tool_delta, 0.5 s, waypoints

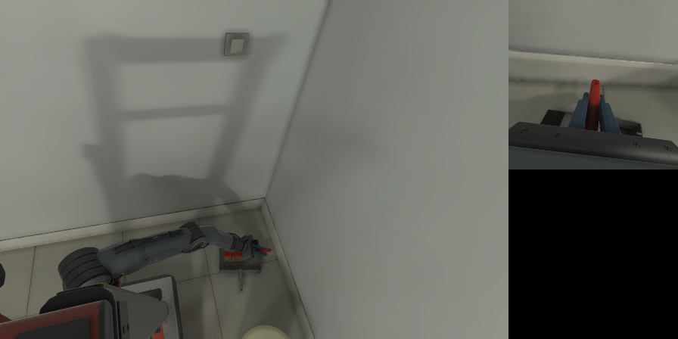R 326 1728 778, 79 60 12, 16 0 -99, 22. Camera 1786, 12 77 63, 99 -15 0

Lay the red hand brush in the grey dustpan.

R493500506500499500478
